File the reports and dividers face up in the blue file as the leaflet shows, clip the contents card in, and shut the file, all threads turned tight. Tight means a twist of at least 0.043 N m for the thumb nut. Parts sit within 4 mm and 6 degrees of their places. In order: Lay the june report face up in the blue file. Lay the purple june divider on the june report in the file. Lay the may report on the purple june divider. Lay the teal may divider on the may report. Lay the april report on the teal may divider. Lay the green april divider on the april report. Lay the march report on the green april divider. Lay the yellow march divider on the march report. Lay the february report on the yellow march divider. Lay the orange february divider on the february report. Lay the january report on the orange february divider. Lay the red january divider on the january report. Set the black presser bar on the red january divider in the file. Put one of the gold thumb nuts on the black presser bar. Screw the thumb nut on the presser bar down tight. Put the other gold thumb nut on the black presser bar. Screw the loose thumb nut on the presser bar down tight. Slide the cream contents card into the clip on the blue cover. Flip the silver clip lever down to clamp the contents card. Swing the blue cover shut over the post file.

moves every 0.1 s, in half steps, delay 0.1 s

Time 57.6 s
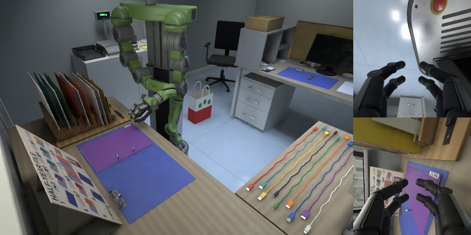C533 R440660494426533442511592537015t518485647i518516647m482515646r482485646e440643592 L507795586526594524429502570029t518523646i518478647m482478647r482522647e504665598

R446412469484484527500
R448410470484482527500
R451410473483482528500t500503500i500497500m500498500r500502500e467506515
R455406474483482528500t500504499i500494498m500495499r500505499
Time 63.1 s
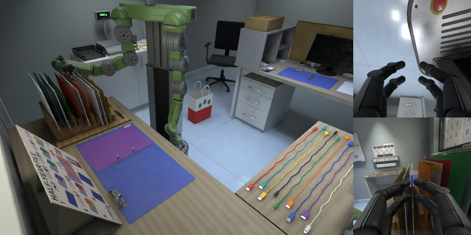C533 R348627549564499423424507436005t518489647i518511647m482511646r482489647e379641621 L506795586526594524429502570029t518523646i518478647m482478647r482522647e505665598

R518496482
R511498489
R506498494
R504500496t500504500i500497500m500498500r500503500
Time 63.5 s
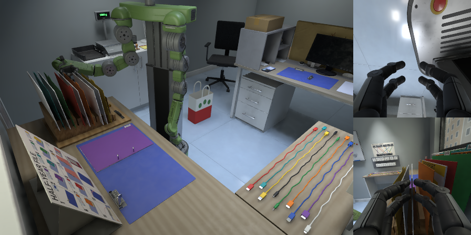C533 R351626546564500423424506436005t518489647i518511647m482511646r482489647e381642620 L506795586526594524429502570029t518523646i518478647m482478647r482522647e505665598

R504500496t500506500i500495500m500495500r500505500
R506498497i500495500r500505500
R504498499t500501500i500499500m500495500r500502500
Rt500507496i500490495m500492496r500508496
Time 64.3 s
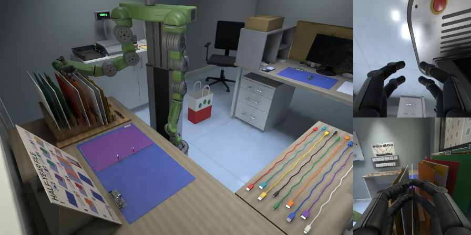C533 R351626545564500423424506436000t518494646i518507646m482507646r482494646e381642620 L506795586526594524429502570029t518523646i518478647m482478647r482522647e505665598

R496446504r500536474
R496418501499500499500
R499402496496500496500
R506396486493500493500
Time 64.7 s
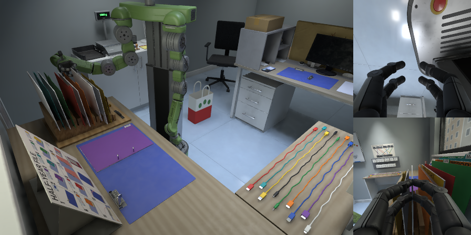C533 R350616545564500423424506436000t518495646i518507646m482506646r482494646e379639619 L506795586526594524429502570029t518523646i518478647m482478647r482522647e505665598

R514394477487502490500e492470486
R520396472486502489500
R524398468486502486500
R531406461487504484500
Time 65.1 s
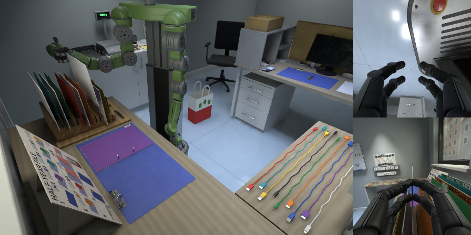C533 R352594540564492423424507436000t518495646i518507646m482506646r482494646e376632616 L506795586526594524429502570029t518523646i518478647m482478647r482522647e504665598

R540414452487508482500
R554436441489512477500
R567458431490514473500
R574474424492514472500
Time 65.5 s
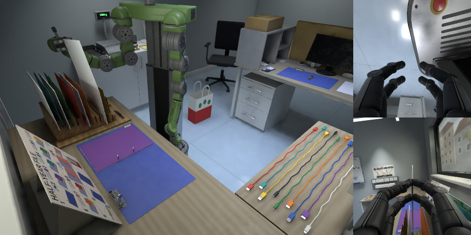C533 R360576530558478422422512439000t518495646i518507646m482506645r482494646e380631612 L506795586526594524429502570029t518523646i518478647m482478647r482522647e504665598

R575482423492516472500
R574488421493518470500
R574490421493518467500e555524502
R575492420493518467500
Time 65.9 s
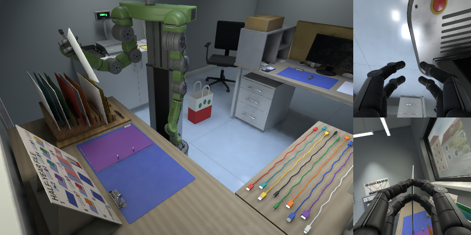C533 R375571512544464418419525446000t518495646i518507646m482506645r482494645e392635612 L506795586526594524429502570029t518523646i518478647m482478647r482522647e504665598

R574496418493518467500
R574500418493518467500
R574506421493518465500
R573512425493518465500
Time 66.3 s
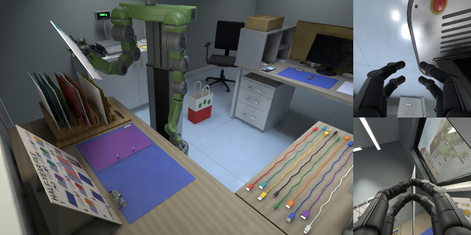C533 R390569494523452415421542455000t518495646i518507646m482506645r482494646e401637609 L506795586526594524429502570029t518523646i518478647m482478647r482522647e505665598

R570520431495520466500
R564536448497520466500
R560554466499520467500
R552574488500520469500
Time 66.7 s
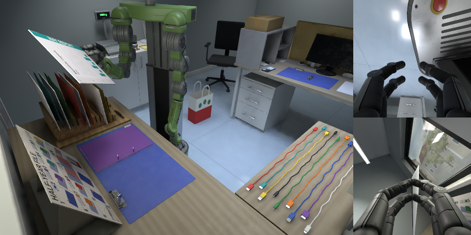C533 R403574480499447415428560464000t518494646i518507646m482506645r482494646e408640602 L506795586526594524429502570029t518523646i518478647m482478647r482522647e505665598

R548586503502522467500
R544594513503522469500
R544594519502520470500m500465476
R541596521502520470500
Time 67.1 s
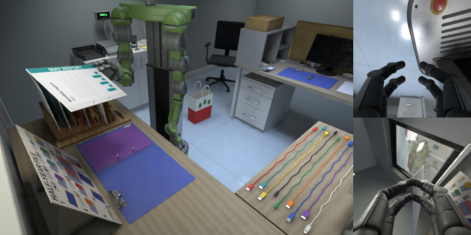C533 R413592479474452416439575476000t518494647i518506646m482506645r482494646e416650601 L507795586526594524429502570029t518523646i518478647m482478647r482522647e505665598

R541596521503520472500
R542596523502520473500
R542596523502518473500t500528481i500464474
R544596524503518475500
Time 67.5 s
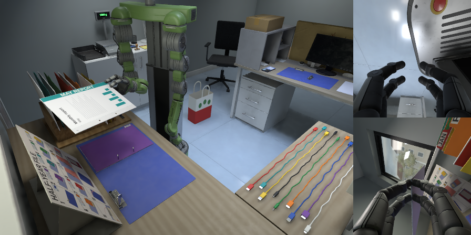C533 R422613483453461421453587485000t518494647i518506645m482506645r482494646e422654602 L507795586526594524429502570029t518523646i518478647m482478647r482522647e505665598

R544594524502518476500
R545594526502516476500
R545592526503516477500
R545590526503516477500
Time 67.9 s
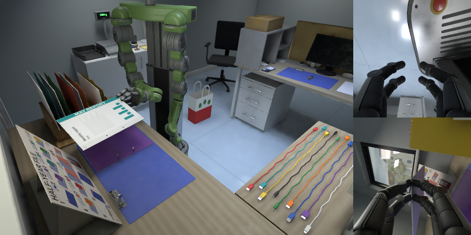C533 R431634488437473427469595492000t518494647i518506645m482506645r482494646e429654599 L507795586526594524429502570029t518523646i518478647m482478647r482522647e505665598

R544584527502516479500
R537570523502512482500i500465475r500537473
R528552517501508487500
R514526511
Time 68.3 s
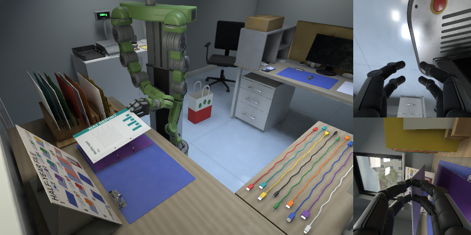C533 R440652494427485434482598497000t518494647i518506645m482506645r482494646e438651595 L507795586526594524429502570029t518523646i518478647m482478647r482522647e505665598

R503508506500502497500
hold
hold
R499496501497500500500
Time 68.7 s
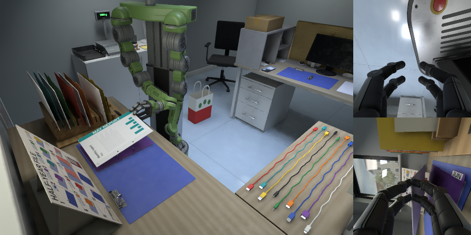C533 R442656495425488435486599498000t518494647i518506645m482506645r482494646e441650594 L507795586526594524429502570029t518523646i518478647m482478647r482522647e505665598

hold
R497504503497500500500
R494516503494500497500
R494520503493502496500
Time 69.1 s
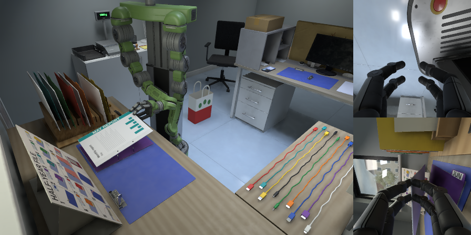C533 R442657495425488435486599498000t518494647i518506645m482506645r482494646e441650594 L507795586526594524429502570029t518523646i518478647m482478647r482522647e505665598

R496518501494502497500
R497514503496500499500t500529480i500465476r500537472
R497510503
R499508501
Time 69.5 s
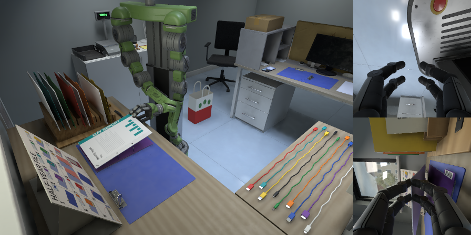C533 R441661495424488436488599495000t518494647i518506645m482506645r482494646e441650593 L507795586526594524429502570029t518523646i518478647m482478647r482522647e505665598

R500508503
R500510503
R500510503
R500508503500500503500
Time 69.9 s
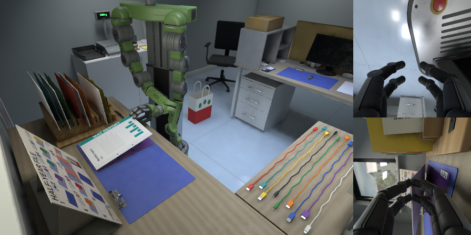C533 R441663495424488436488599495000t518494647i518506645m482506645r482494646e442650592 L507795586526594524429502570029t518523646i518478647m482478647r482522647e505665598

R500506503504500504500
R499504501506498506500
R499500501508498509500
R499498501510500510500
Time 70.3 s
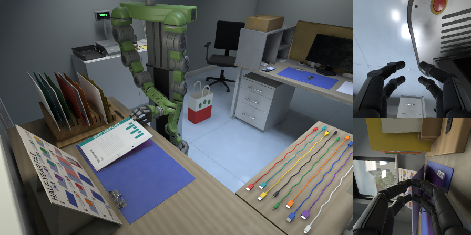C533 R442665495425488435486599498000t518494646i518506645m482506645r482494646e442650592 L507795586526594524429502570029t518523646i518478647m482478647r482522647e505665598

R500496500510500510500
R500498500507500507500i500465477m500466477r500538472
hold
hold
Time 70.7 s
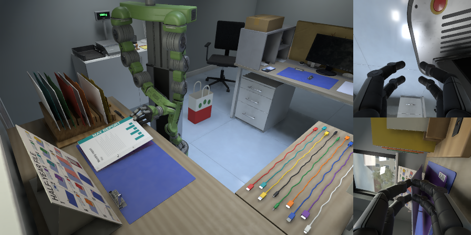C533 R442665495426487434480598504000t518494646i518506645m482506645r482494646e441650593 L507795586526594524429502570029t518523646i518478647m482478647r482522647e505665598

R499498501500500500500
hold
R500500503506502494500t500516492i500481490m500481490r500521488
R501502501516504482500t500501500i500499500m500499500r500501500
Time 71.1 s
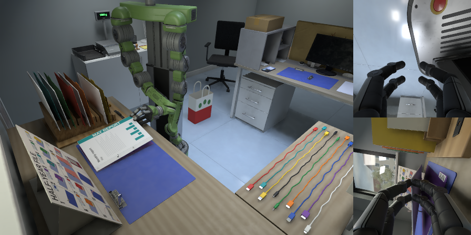C533 R442665495426488434480598505000t518494646i518506645m482506645r482494646e441650593 L507795586526594524429502570029t518523646i518478647m482478647r482522647e505665598

R501502501523506475500t500499500i500501500m500501500r500499500
R501502501524508473500t500498500i500501500m500501500r500499500
R500506500526508472500t500498499i500501499m500501499r500499499
R500508500524508470500t500497499i500501499m500502499r500498499
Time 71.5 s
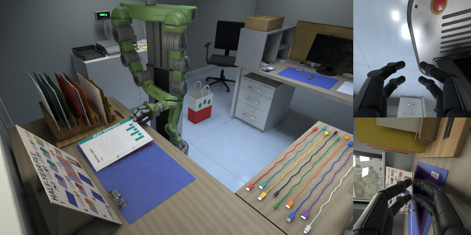C533 R442667495422512438498598522002t518492647i518510647m482509646r482491647e442649593 L507795586526594524429502570029t518523646i518478647m482478647r482522647e505665598

R499508501524508470500t500495500i500504500m500506500r500495500
R499510501526508472500t500495500i500504500m500506501r500494500
R500508500520506477500t500495500i500505500m500506501
Rt500497500i500504499m500503501
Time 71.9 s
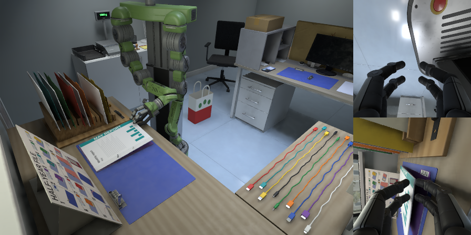C533 R442670495425539447519590538012t518487646i518515647m482514646r482487646e442645590 L507795586526594524429502570029t518523646i518478647m482478647r482522647e505665598

R503500506
R507498510
R513496516
R520492520i500498500
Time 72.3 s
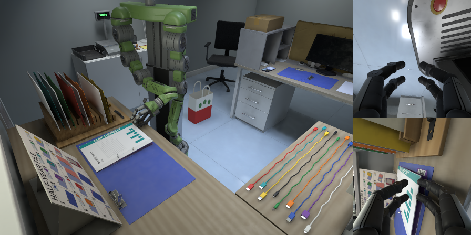C533 R444670496425542448522589540017t518485646i518518646m482516647r482485646e443644589 L507795586526594524429502570029t518523646i518478647m482478647r482522647e505665598

R518494518i500497501
R510494510
hold
hold
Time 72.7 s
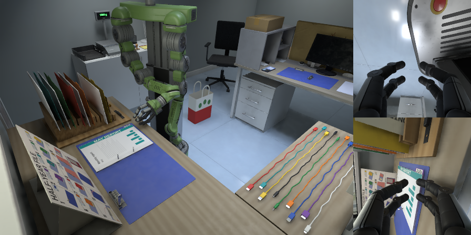C533 R447669499425542448522589540015t518485646i518516647m482516647r482485646e444644590 L507795586526594524429502570029t518523646i518478647m482478647r482522647e505665598

hold
hold
R499500501
R497500503
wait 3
R479474490496494507500
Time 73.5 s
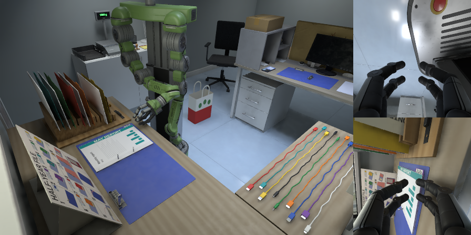C533 R447669499425542448522589540015t518485646i518515647m482516647r482485646e444644590 L507795586526594524429502570029t518523646i518478647m482478647r482522647e505665598

R459448479491490514500
R445430473489486520500
R441420469487484524500
R442414467484484527500
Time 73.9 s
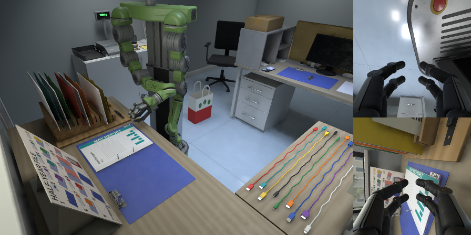C533 R440660494426533441512592537015t518485646i518515647m482516647r482485646e439646592 L507795586526594524429502570029t518523646i518478647m482478647r482522647e505665598

R445410467484484527500
R448408470483482528500
R449406471483482528500t500502500i500497500m500497500r500502500
R453406473484482530500t500503499i500494498m500494498r500505498
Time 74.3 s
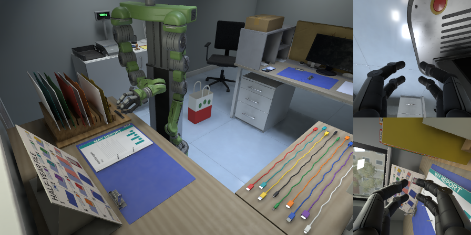C533 R428640487429512430489596527015t518485646i518515647m482516647r482485646e432649595 L507795586526594524429502570029t518523646i518478647m482478647r482522647e505665598

R458402474483480531500t500512495i500481492m500482492r500518493
R462402479481480530500t500501500i500497499m500497499r500502500
R465404481481480530500t500508497i500489495m500489495r500511496
R469406486483480531500t500496502i500508503m500506503r500494503
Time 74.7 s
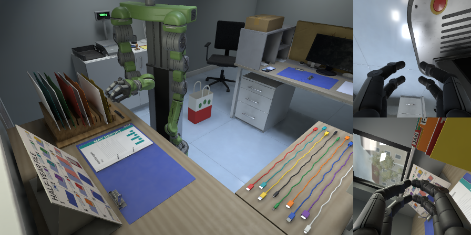C533 R419619480440489421466593512000t518492644i518505643m482506643r482493643e426650596 L507795586526594524429502570029t518523646i518478647m482478647r482522647e505665598

R472406489483480531500t500497502i500507503
R476410493481480530500m500506503
R479412496481480530500
R483414500483480531500
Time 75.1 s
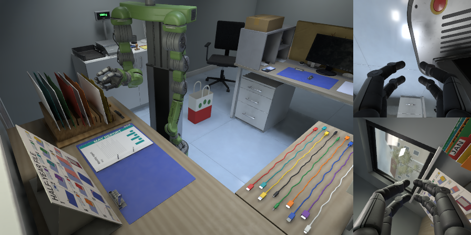C533 R414598477456467416446584495007t518488646i518511646m482511646r482489646e420650597 L507795586526594524429502570029t518523646i518478647m482478647r482522647e505665598

R484416504483480531500
R487424507484480530500
R489428511484480530500
R486434514488478531500
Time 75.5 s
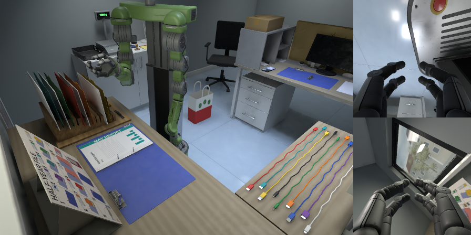C533 R411581477478450416431569477009t518488647i518513647m482512646r482488646e415649596 L507795586526594524429502570029t518523646i518478647m482478647r482522647e505665598

R482444518493478532500t500502500i500498500m500499500r500502500
R476458524496478533500t500504498i500494498m500494498r500505498
R470472530501478533500t500501500i500498500m500499500r500501500e469438537 Le500502500
R463486534510480533500e470450535
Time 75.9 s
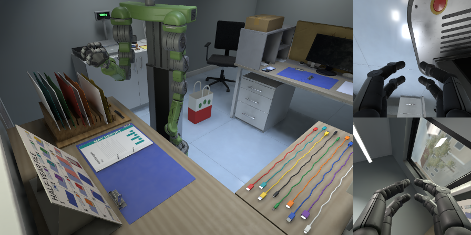C533 R408569480503443418422550462006t518489646i518511646m482511646r482489646e409640600 L506795586526594524429502570029t518523646i518478647m482478647r482522647e504665598

R459498535514480531500e472468525 Le497496494
R456508535515482533500e469488511
R450514538515482533500i500501500e465502501
R440518548517482531500e460504497
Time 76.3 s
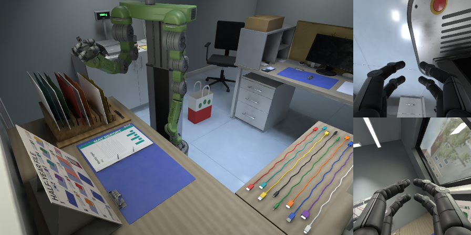C533 R400568487527454416418535454005t518489647i518510647m482511646r482489646e402632606 L506795586526594524429502570029t518523646i518478647m482478647r482522647e504665597

R430526558517484531500e458498500
R422528563515486527500e456494504
R418528565513488524500
R416530563510492518500
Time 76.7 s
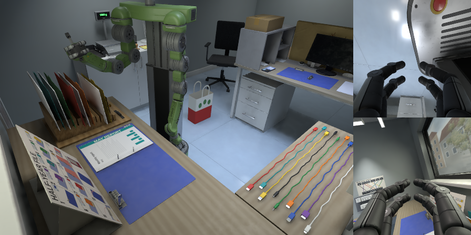C533 R385574499545472415417523449006t518489647i518511646m482511646r482489646e394632606 L506795586526594524429502570029t518523646i518478647m482478647r482522647e505666599

R416532563507494516500
R418532562507494513500
R415532562507496513500
R415530562506498511500
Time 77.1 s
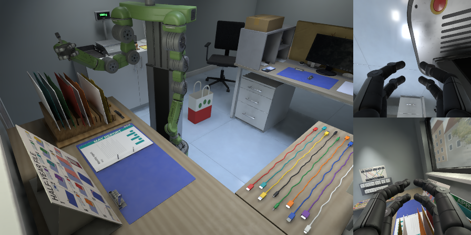C533 R367582512552483416417517446006t518489647i518511646m482511646r482489646e385631608 L506795586526594524429502570029t518523646i518478647m482478647r482522647e505666599

R416530560506496511500
R416532560506496511500
R415532559506498511500
R412534553506496511500
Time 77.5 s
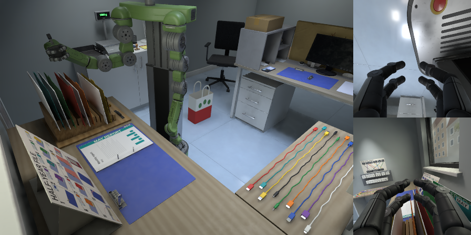C533 R348589525554492416417512445006t518489647i518511646m482511646r482489646e375629611 L506795586526594524429502570029t518523646i518478647m482478647r482522647e505666599

R412538542506494511500
R412546516504494510500
R415554488503492506500
R425558459501490504500
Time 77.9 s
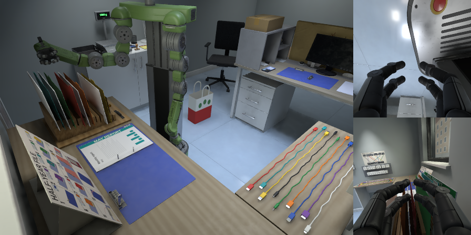C533 R329598534557499418418508443006t518489647i518511646m482511646r482489646e361624612 L506795586526594524429502570029t518523646i518478647m482478647r482522647e505666599

R438558437501490501500
R452550435501492501500
R466538446501496501500
R483520469
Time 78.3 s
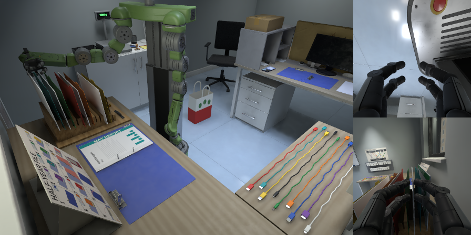C533 R314611524564500423423508436006t518489647i518511646m482511646r482489646e345614603 L506795586526594524429502570029t518523646i518478647m482478647r482522647e505666599

R497504489499500501500
hold
hold
hold
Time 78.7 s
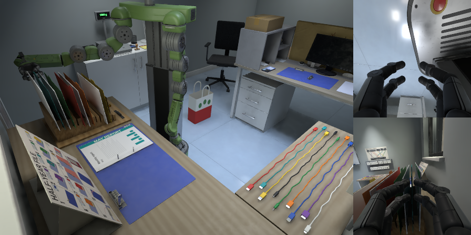C533 R312613520565500424424507435006t518489647i518511646m482511646r482489646e341610600 L506795586526594524429502570029t518523646i518478647m482478647r482522647e505665599

hold
R506498497
R509498497
hold
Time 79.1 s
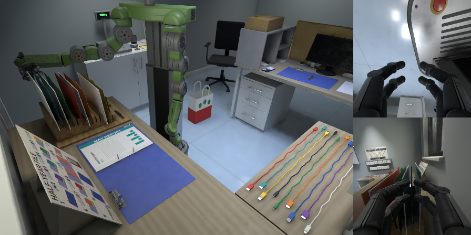C533 R312614519565500424424507436006t518489647i518511646m482511646r482489646e342610599 L506795586526594524429502570029t518523646i518478647m482478647r482522647e505666599

hold
hold
R511496492
R521496485500502500500
R520498486
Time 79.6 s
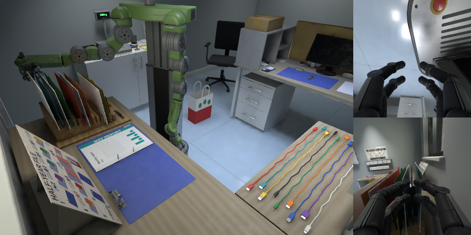C533 R313613519564500424424507436006t518489647i518511646m482511646r482489646e342611599 L506795586526594524429502570029t518523646i518478647m482478647r482522647e505666599

R514498492
R510498496
R509498497t500503500i500497500m500498500r500502500
R506498497t500505500i500495500m500496500r500504500
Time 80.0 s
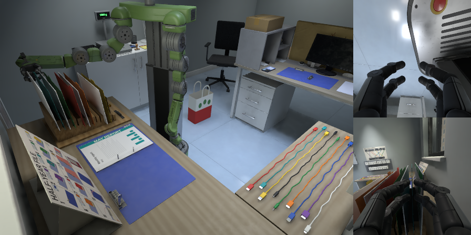C533 R316613516564500423423507436006t518489647i518511646m482511646r482489646e345613599 L506795586526594524429502570029t518523646i518478647m482478647r482522647e505666599

R506498497t500505500m500496500
Rt500505500i500495500m500496500r500504500
Rt500501500i500499500m500499500r500501500
Rt500511494i500484492m500485492r500515493
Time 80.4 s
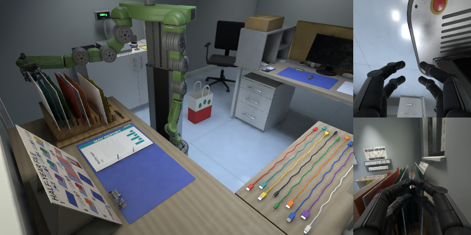C533 R316613516564500423423508436000t518493647i518508647m482508647r482492647e345613598 L506795586526594524429502570029t518523646i518478647m482478647r482522647e505666599

Rt500521487i500470480m500471481r500528482
Rt500528481i500462471m500463472r500536473
Ri500463472m500464474r500535474
Rt500526483i500463473r500534476
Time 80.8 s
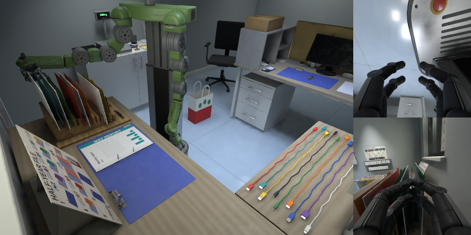C533 R316613515564500423423507436000t518495646i518506646m482506645r482495645e345613598 L506795586526594524429502570029t518523646i518478647m482478647r482522647e505666599

R503496503m500465475
hold
hold
R504498501
hold
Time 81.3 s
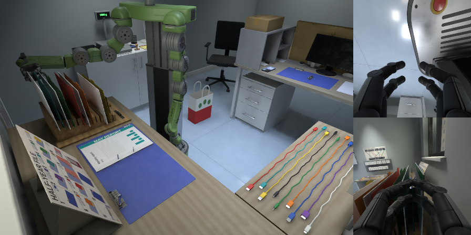C533 R316613516564500423423507436000t518495646i518506646m482506645r482495645e345613598 L506795586526594524429502570029t518523646i518478647m482478647r482522647e505666599

R501484501
R497460503
R496430501
R499408499497500497500
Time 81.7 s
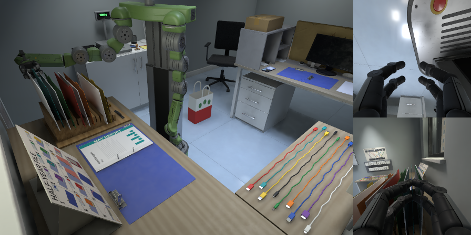C533 R315608516564500423423507436000t518495646i518506646m482506645r482495645e345612598 L506795586526594524429502570029t518523646i518478647m482478647r482522647e505666599

R504394490494500494500
R513394479490500490500
R519394470486502489500
R520396469486502489500
